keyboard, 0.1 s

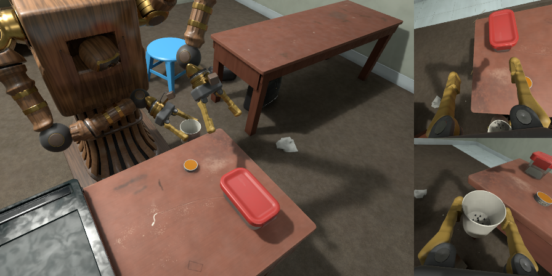R -33 663 679, 87 35 -35, -38 1 -93, 73. L 76 513 567, 53 64 -56, -72 0 -69, 98. Camera 660, 3 72 69, 100 -5 0

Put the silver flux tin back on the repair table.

R> r14 x10 L> d18 r5 w12 e3
